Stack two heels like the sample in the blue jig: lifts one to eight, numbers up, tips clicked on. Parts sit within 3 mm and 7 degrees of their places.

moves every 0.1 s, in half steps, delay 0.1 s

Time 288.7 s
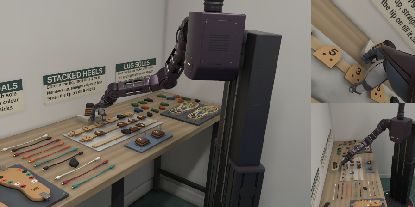C518 R434642613500600500420500560065t513500604i520578605m505578605r492534555l482533550e519579599

hold
R503514498500502500500t500505500i500495500m500495500
R506526499500504500500
R503520498t500505500m500495500
Rt500505500i500495500m500495500
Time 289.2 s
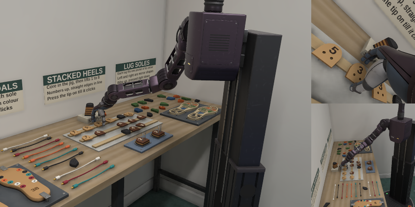C518 R435645614500600500421500562058t513503604i520575605m505575605r492534555l482533550e518580598

Rt500505500i500495500m500495500
Rt500505500i500495500m500495500
Rt500504500i500495500m500495500
Rt499500500i501500500m500499500
Rt500505500i500499500m500498499
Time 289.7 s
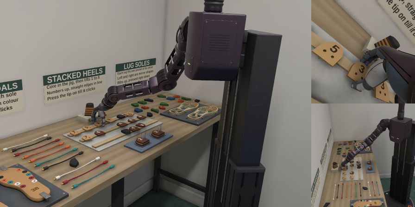C518 R435646613500600500421500562048t513508605i520569605m505569606r492534555l482533550e518580597

Rt500511500i500497500m500496499r500500498l500500498
Rt501514499i499494500m500494499
R502496499t501512499r500500497l501500498
R502486499t501512499i499493500m500493499l501501498
R506476494i500493499r500500498
